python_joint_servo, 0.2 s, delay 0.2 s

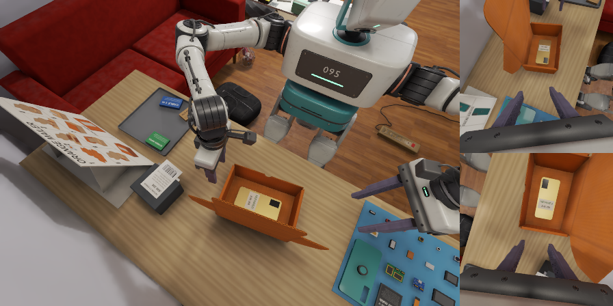R joints 107 28 -94 76 104 -97 -54, 534 -156 138, 1 0 -100, 98 22 1, 61. L joints 125 57 -102 100 118 -83 -18, 471 220 212, 18 -32 -93, -89 -46 -1, 69. Torso joints 205. Base. Camera 741 20 735, -40 -25 -88, -53 85 0
right.servo_j([1.873, 0.480, -1.643, 1.324, 1.811, -1.694, -0.944])
right.gripper.move(0.061)
left.servo_j([2.187, 0.992, -1.783, 1.751, 2.060, -1.456, -0.318])
left.gripper.move(0.069)
torso.move(0.205)
base.move(0.000, 0.000, 0.000)

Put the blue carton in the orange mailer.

right.servo_j([1.895, 0.852, -1.673, 1.580, 1.786, -1.715, -1.094])
left.servo_j([2.189, 0.990, -1.783, 1.749, 2.061, -1.459, -0.317])
torso.move(0.204)
